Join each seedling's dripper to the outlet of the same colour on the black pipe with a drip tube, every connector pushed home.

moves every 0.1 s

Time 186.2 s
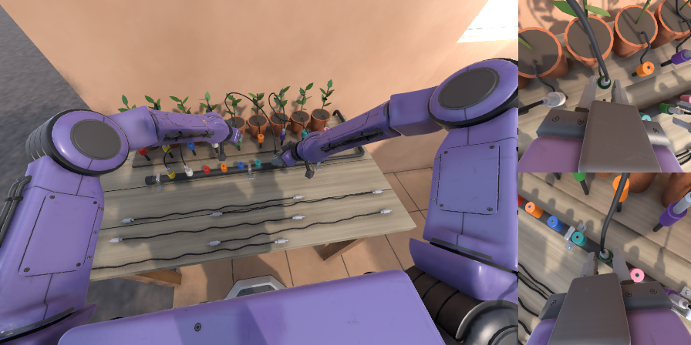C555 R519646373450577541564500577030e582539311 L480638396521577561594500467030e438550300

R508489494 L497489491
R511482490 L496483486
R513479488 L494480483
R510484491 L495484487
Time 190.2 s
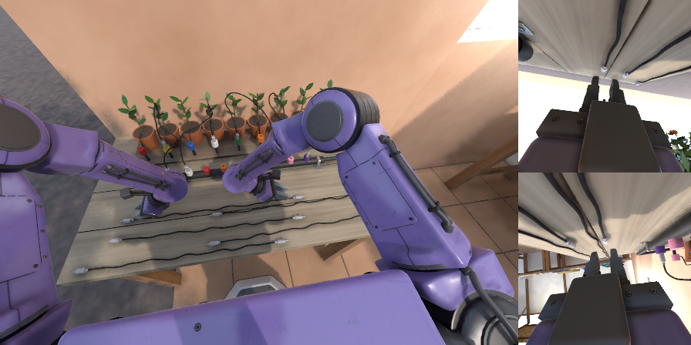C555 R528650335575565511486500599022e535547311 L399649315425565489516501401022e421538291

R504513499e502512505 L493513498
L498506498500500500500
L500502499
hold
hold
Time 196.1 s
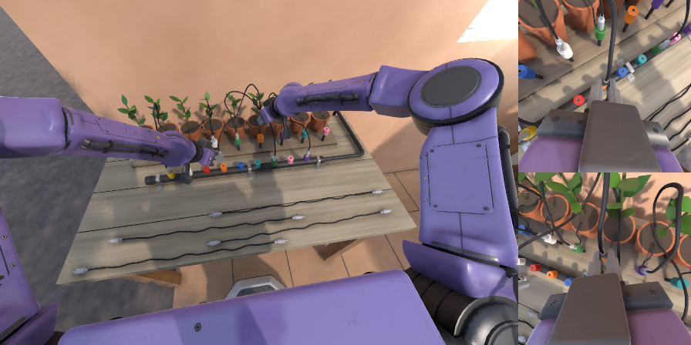C555 R505620400462577551580500560012e574541314 L466632365535577554584500445012e421529285

R498536499 L501525500
R500522499 L500515499
R500511499
L500503499
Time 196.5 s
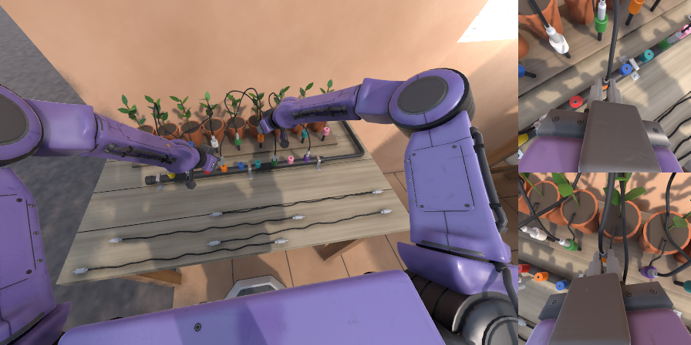C555 R505631400462577552580500560012e571545316 L467640365535576554584500445012e427531289

hold
hold
hold
R500505500 L499504500
R501509500 L499508500
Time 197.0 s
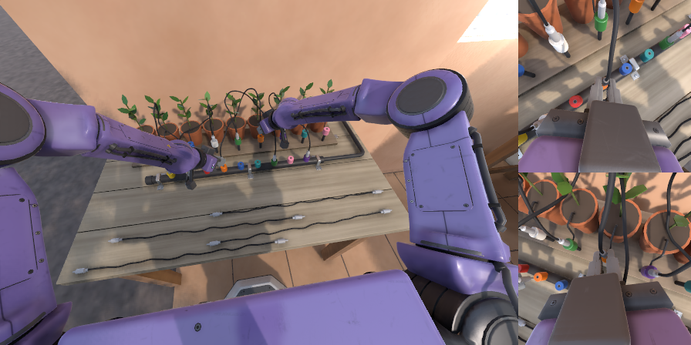C555 R505632400462577551580500560012e570545316 L467640365535576554584500445012e428531289

R501510500 L499510501
R501508500 L500508501
R500506500 L500506500
R500506499 L500505500
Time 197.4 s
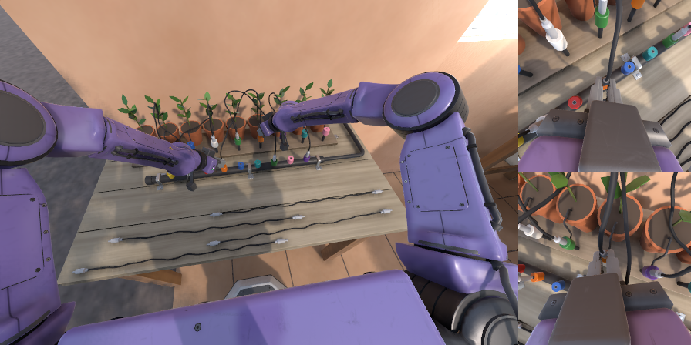C555 R505635400462577551580500560012e570546317 L466643365535576554583500445012e429532290

R500506499 L500506499
R500507500 L500507500
R500509500 L500509500499500500500
R500513500499500499500 L500512500
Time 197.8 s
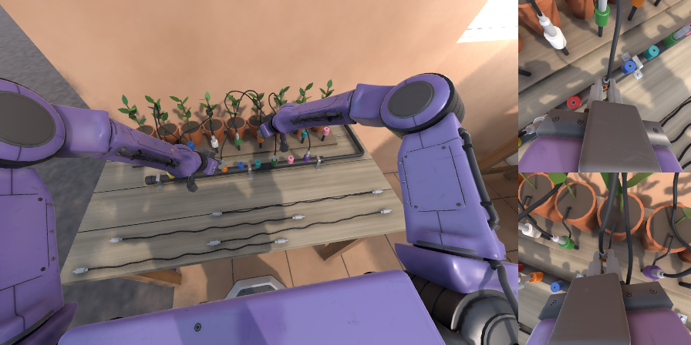C555 R505636400462576552580500560012e569547318 L466644366535576554584500445012e430533292

R500516500498500499500 L500515500497500501500
R500519500496500498500 L500518500497500502500
R501520500 L500518500496500502500
R500522500495500497500 L500520500
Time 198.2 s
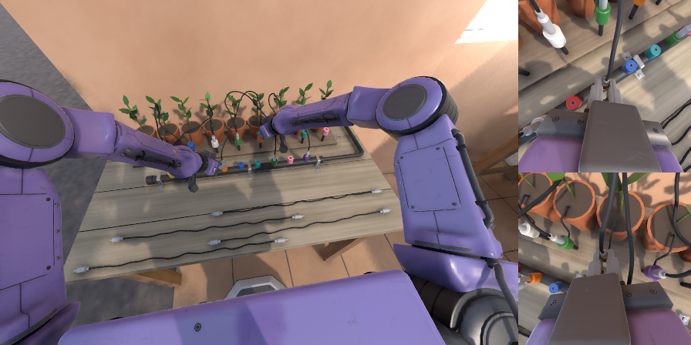C554 R505638402462576552580499560012e568549320 L466646367535576555584501445012e431535294

R500523500 L500520500
R500523500 L500520500495501502500
R500523500
hold
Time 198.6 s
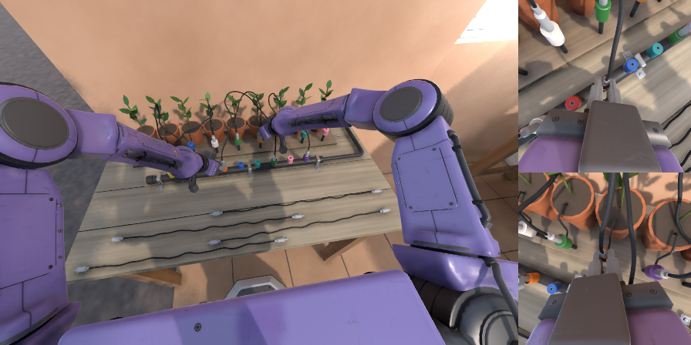C554 R505639402462577552581499559012e567550320 L466647367535576554584501445012e430536295

hold
hold
R500510500498499499500 L500509500498500501500
R500502500499499500500 L500502499499500500500
